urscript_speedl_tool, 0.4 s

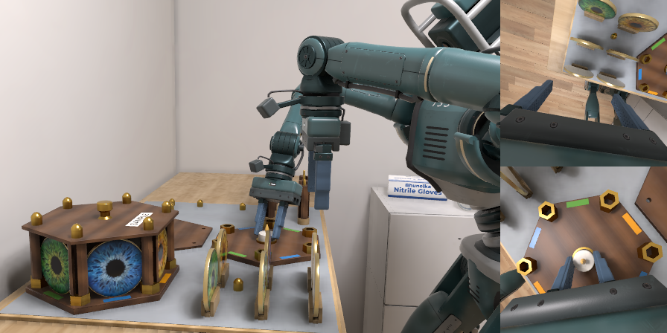R 43 330 1073, -21 91 -35, -86 0 51, 36. L 109 166 754, 0 100 0, 4 0 100, 110. Base. Camera 373, 0 17 99, 100 -1 0

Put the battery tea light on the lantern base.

speedl(in_tool([-0.002, 0.000, 0.002, 0.01, 0.00, -0.02]), a=5) # right
rq_move(137) # right
speedl(in_tool([0.000, 0.000, 0.000, 0.00, 0.00, 0.00]), a=5) # left
rq_move(0) # left
set_base([0.000, 0.000, 0.000])
